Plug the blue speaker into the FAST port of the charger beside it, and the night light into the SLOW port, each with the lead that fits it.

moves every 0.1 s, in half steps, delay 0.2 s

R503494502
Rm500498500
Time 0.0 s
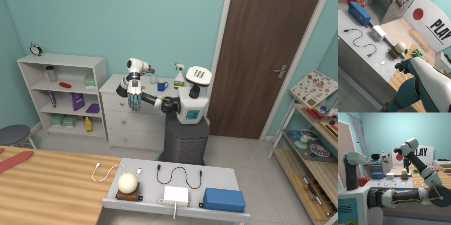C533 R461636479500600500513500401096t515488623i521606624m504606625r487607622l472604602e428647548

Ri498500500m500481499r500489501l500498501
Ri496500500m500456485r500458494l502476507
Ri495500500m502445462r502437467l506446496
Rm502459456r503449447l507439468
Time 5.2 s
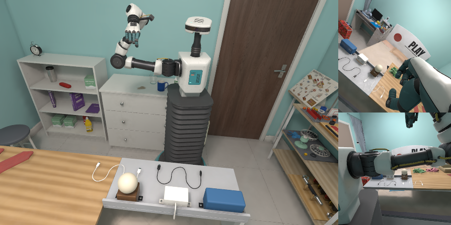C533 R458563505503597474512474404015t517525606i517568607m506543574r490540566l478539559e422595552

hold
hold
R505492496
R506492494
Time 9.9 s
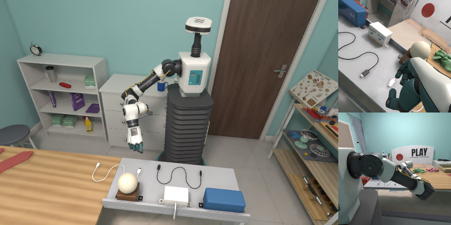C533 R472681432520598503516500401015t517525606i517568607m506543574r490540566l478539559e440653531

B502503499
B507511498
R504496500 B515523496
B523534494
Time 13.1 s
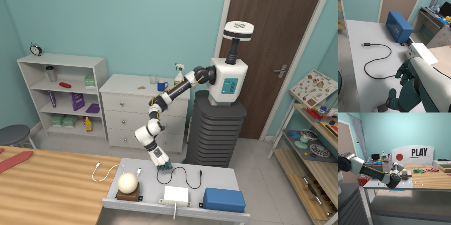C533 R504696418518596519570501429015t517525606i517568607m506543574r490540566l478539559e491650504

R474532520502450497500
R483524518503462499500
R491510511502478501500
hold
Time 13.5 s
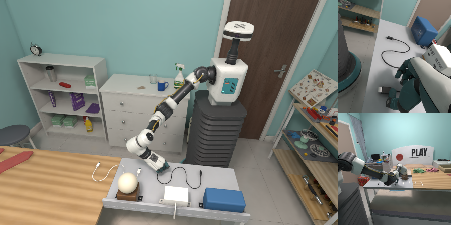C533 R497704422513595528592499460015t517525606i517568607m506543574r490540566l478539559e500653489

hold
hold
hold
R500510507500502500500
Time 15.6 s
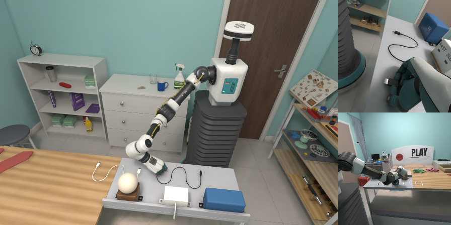C533 R496711424512595528593499464005t519532606i518561608m506543574r490540566l479539559e503654486

R502482504499524497500t502524486i503477485m500500497r500500497l500500498
R503466502499548497500t502523487i504478486m500500497l500500498
R505458499499562495500t502521487i505479487m500500497r500500497l500501498
R515462495499566495500t501518489i504482489m500500497r500500497l501501498
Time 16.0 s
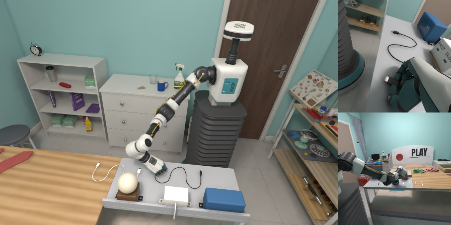C533 R496711425514595528591499458004t519533606i518561607m506543570r490540562l479540556e501654489

R522470487499566495500t501516490i504483490m500500497l500501498
R529476482498568492500t500515491i503485491m500500497r500501497l500501498
R529480482498568492500t500513492i503486492l500501498
R525484485497568493500t500512493i503487493m500501498
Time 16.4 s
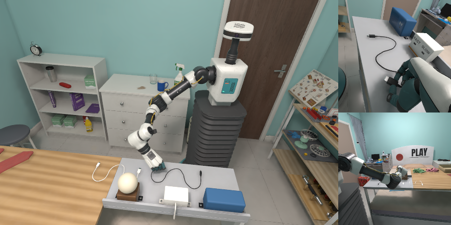C533 R498704423527595518563497423004t519533606i518560608m506543566r490540559l479541553e489649507

R523486488499562495500t500511494i500488493r499501499
R521490492499556495500m500501499
R519492492499556495500t500507496i499492495m500501499r500501499
R516494493497554493500t500505497i501493496r500502499l500500499
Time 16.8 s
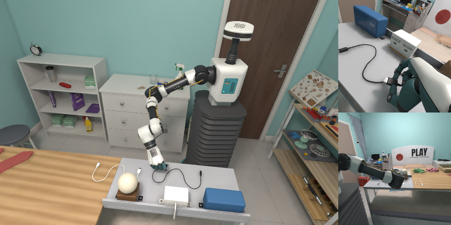C533 R504701419536593502521494403004t518533606i521560608m506544563r490541557l479542551e482640520

R516496493497554493500t501507496i502492495
R515498495499558495500t500506497i501493496
R515496495499564495500t501508496i502491495
R513496494498566496500t501511495i502489494
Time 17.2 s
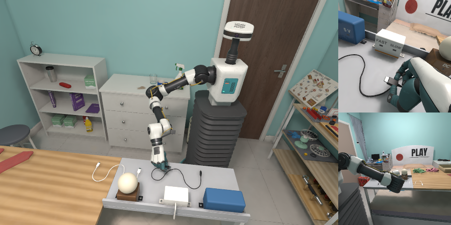C533 R507700417538592487483493402005t518533606i518561608m506545562r490543556l478542551e484645527

R514496492498568496500t501513494i503487493
R516498493499568495500t501513493
R516498493499568495500t501514493i502485492
R516498493500568496500
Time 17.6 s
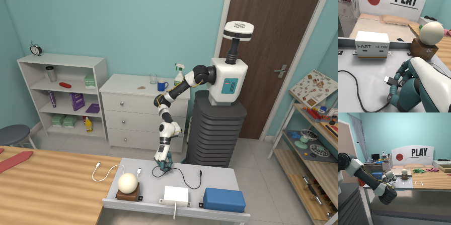C533 R509700415531590470441493419005t518533606i519561608m506545562r490543556l478542550e500664530

R517500491500568496500i499486492
R517500491501568494500t502513493
R517500491501566494500t502512494i499488493
R517498491500564496500t501511494
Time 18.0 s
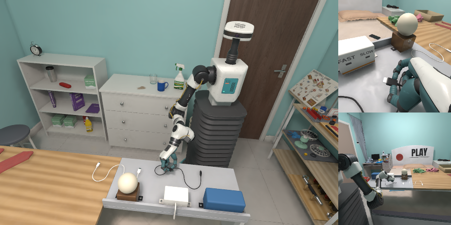C533 R511700413517589457410496457004t518533606i521560608m506545562r490543556l478542550e527681523

R517498491500558496500i502489494
R512498496499538497500t500510495i502490495
R505498499500516500500t500508496i501491495
Rt500505498i501494497
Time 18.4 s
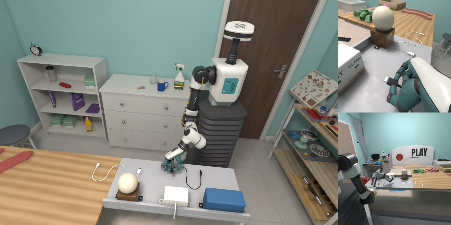C533 R514700411500588453400500500005t519533607i518560608m506545562r490543556l478542550e547684510

Rt500504498i501495498
Rt500505498m500500501l500500501
Rr500500501
R501496498
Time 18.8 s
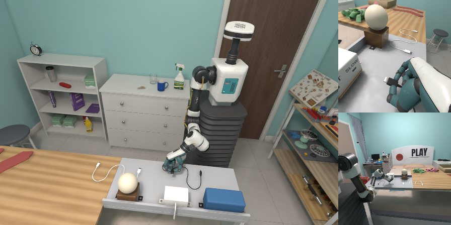C533 R514700411497588453400500508005t519532607i518560608m506545562r490543556l478542550e549684508

R500498484506498501500
R497500466512498503500
R495502446520498502500
R493502433522498502500
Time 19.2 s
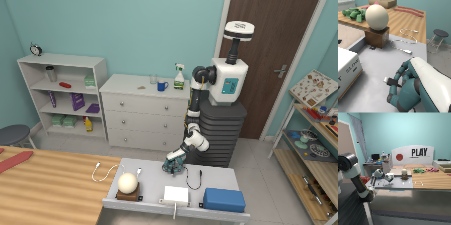C533 R514700410497589454400500507005t519532607i518560609m506545563r490543556l478542551e549684506

R494500436518498501500i501495497
R495498446512498503500
R498498461t500506497i501494497
R499496471t501505498i501495498
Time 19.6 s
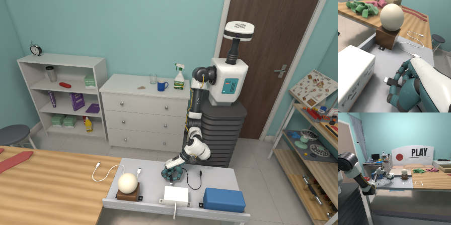C533 R513702398496594467400498505005t519532607i518560609m506545563r490543557l478542551e550678490

R500496484i501495497
Rr500500499
hold
Rm500500499
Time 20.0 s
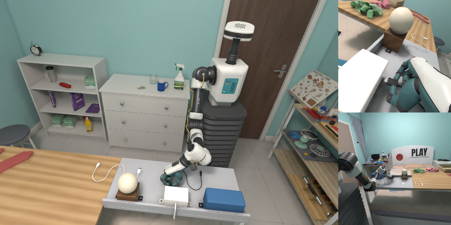C533 R512702391496595469400497505005t519532607i518560608m506545563r490543557l478542551e551675483

Rt500506497
Ri501494497
hold
hold
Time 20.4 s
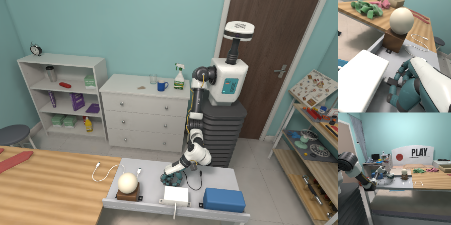C533 R512702391496595469400497505005t519532606i518560608m506545562r490543556l478542551e551675483

R502498504
hold
hold
hold
R502494497
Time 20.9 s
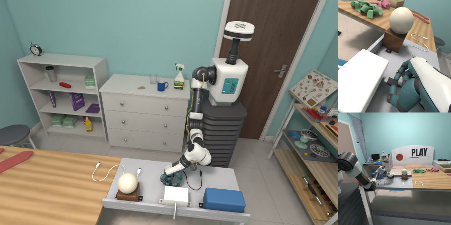C533 R512702391495595469400497505005t519532606i518560608m506545562r490543556l478542551e551675483

R501494494
R501494491
R500496493
R501494494500502500500
R501496494500504500500
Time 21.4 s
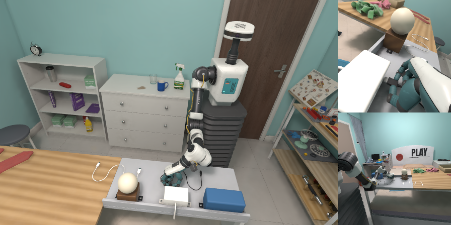C533 R512702390496595469400497505005t519532606i518560608m506545562r490543556l478542551e551674482

R502496492500508500500t500507497i501493497
R502496492500508500500t501508497i502492496
R501494494500506500500t502509496i502490495
Rt502510495i502489494
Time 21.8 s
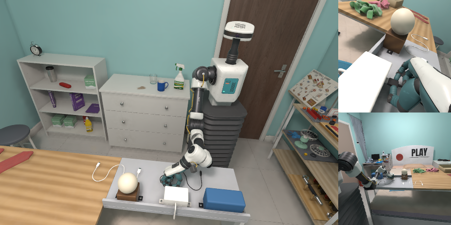C533 R512702389495595469400497508005t518533606i518560608m506545562r490543556l478542551e551673480

Rt503512495i502488494
Rt503513494i503487493
R503498499
hold
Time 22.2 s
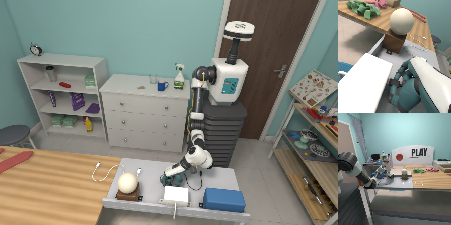C533 R512701388494595470401497510005t517533606i518560608m506545562r490543556l478542551e551672478

Rt503511495
hold
hold
Rt503510495i498489493
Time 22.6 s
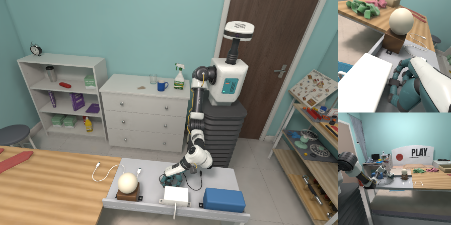C533 R512702388494595470401497511004t518533606i522560609m506545562r490543556l478542551e551672478

hold
Rt503509496i499489494
Ri501490494
hold
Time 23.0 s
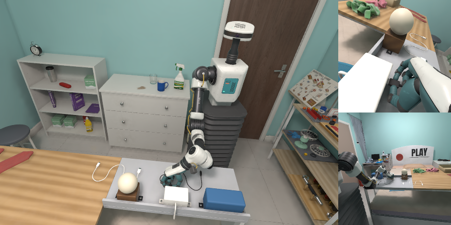C533 R512702388494595470401497510005t518533606i519560608m506545562r490543556l478542551e552672478

hold
Rt502511495i502490495
hold
hold
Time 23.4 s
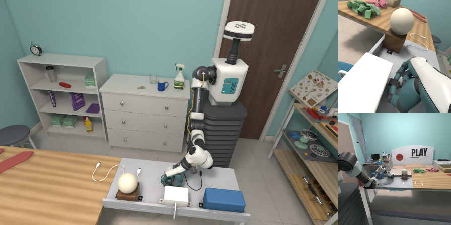C533 R512702388494595470401497510005t519532607i518560608m506545562r490543556l478542551e552672478

R499494497500504500500t503514493i503488493m500500501
R500494496500508500500t503520488i504482488
R501492491500510500500t503521487i503481487
R502494489498510499500t504522488i502480487
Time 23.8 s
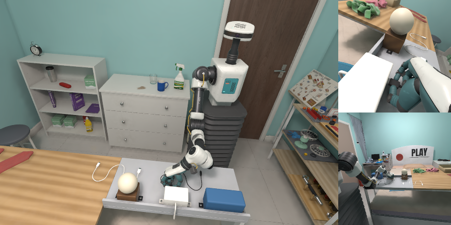C533 R512702388494595470401497511005t518532607i519560608m506545562r490543556l478542551e552672478

R500494488497510501500
R499494486499510502500m500500499
R500494484500512500500
R500494484500512500500t507520488i504480487
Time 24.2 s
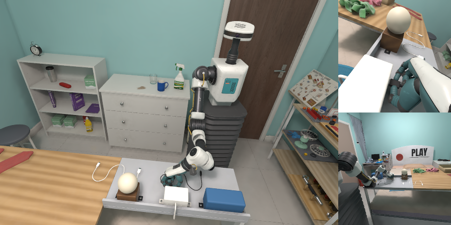C533 R512701387492595470402497518005t516533607i518560609m506545563r490543556l478542551e553670476

R501494487500512500500
R500494488500510500500
R499494490498508499500t506520489i504481487
R497492489t505519490i504482488
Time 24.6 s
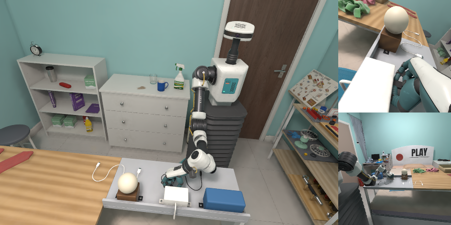C533 R512701385489595471403497526004t517533606i518560609m506545562r490543556l478542551e554667472

R497492489
R497492489499500502500
hold
hold
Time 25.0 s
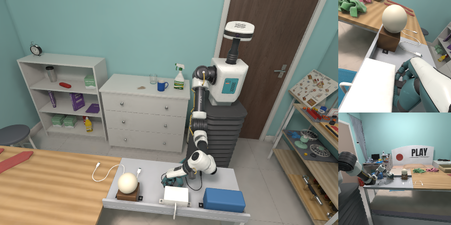C533 R512702385489595472404497529004t517533606i518560609m506545562r490543556l478542551e554666470

R500494496499486502500
R500494500499472502500
R501494503500466500500
R502494501500468500500
R502494501499480502500
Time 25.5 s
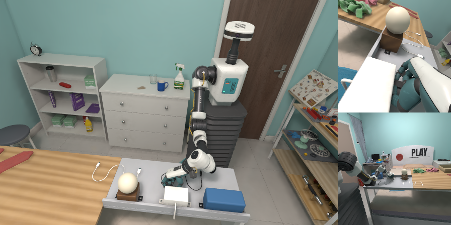C533 R512702385491595470402497520004t518533606i518560609m506545562r490543556l478542551e553668473

R503494499
R503494499500498500500
hold
hold
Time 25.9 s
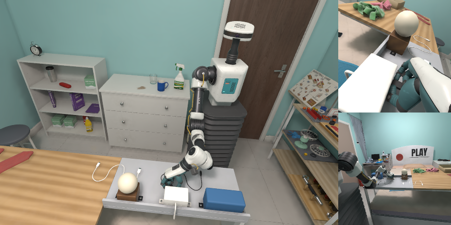C533 R512702386495595469400496506004t520533607i518560609m506545562r490543556l478542551e552671478

Rt501510496i502490495
R502496501t500500499i500499500
Rt500498500i500502500
R502496501t500496501i499504500
Rt500496501i499504499
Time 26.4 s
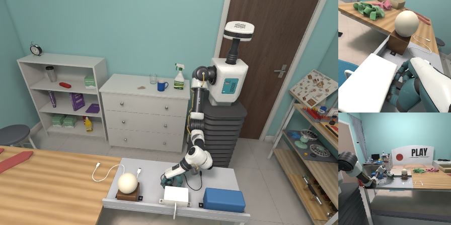C533 R512701386495595469400496505005t520532607i518560609m506545562r490543556l478542551e551671478

R501496503t500497500i500503500
R501498514499502497500t499500499i500502500m500499504r500499504l501498502
R503500525499502495500i500501500m500498507l501498503
R503502530499502495500t498501499i500500499m500499508r500498507l501498506
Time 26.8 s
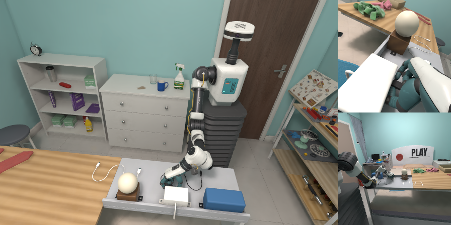C533 R512701386495595469400497505012t520528607i517565609m506545562r490543556l478542551e551671478

R502500527500502496500m500500506
R501498517t499500500m500500505r500501503
R502496508500502500500r500500502l500500502
Rm500500502r500500502l500500502
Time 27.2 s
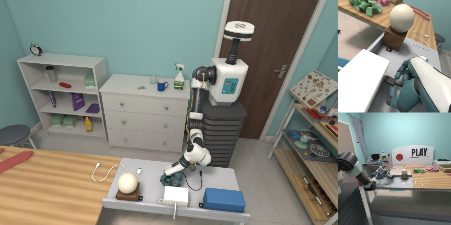C533 R512702391498595469400501507010t518529606i518565608m506543571r490541563l479539557e550674482

hold
R502496501r500499501
Rt500505500i501495500r500499501
R503498499
Ri501495500
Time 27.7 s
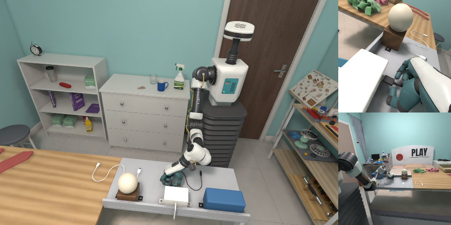C533 R512702391498595469400500508010t518529606i518565608m506543574r490541566l478539559e550674482

Rt500498500i500495500
Rt500501498i500496498
Rt502510494i502489493m500500497r500500497l500500498
Rt503519490i504484489l501500497
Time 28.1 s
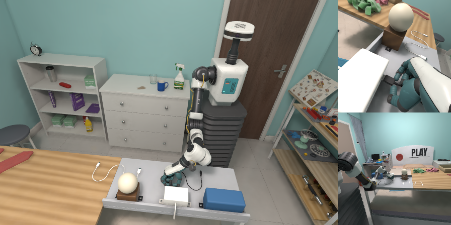C533 R512703391498595469400500508005t517532607i518559608m506543574r490540566l478539559e550674482

R501494498500504500500t503520489i504483488m500500497r500500497
R501494494500508500500t503521488i504481488m500500497r500500497l501501497
R502494489500508500500t503519488i504482489m500500497r500500497
R501494487498506499500t504518489i504483490m500500497r500500497l500501498
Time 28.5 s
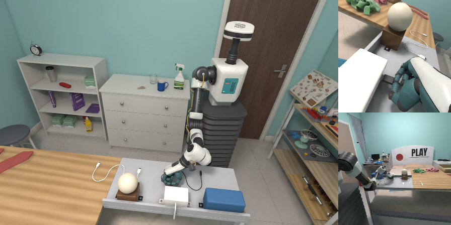C533 R512703392497595469400500510000t518539602i520554603m506543570r490540563l479539557e550674482

R502494485498506499500t503516491i503483491m500500497r500500497l500500498
R501496482500508500500t503514492i503485492m500500497l500500498
R502496480500508500500t503511495i503487494m500500497r500501497l500501498
R504496477500506500500t503508496i502489495m500500497l500501498
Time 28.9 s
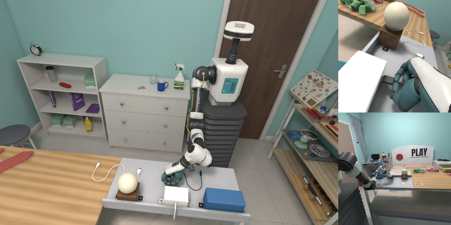C533 R512702391496595469401501515000t516541603i519554605m506543566r490540559l479540554e551673480

R504496477500506500500t503505498i501492497m500501498
R504496477500504500500t503503500i501494498r499501499l500501499
R504494481t503501500i501495498m500501499
Rt504500501i501496499r499502499
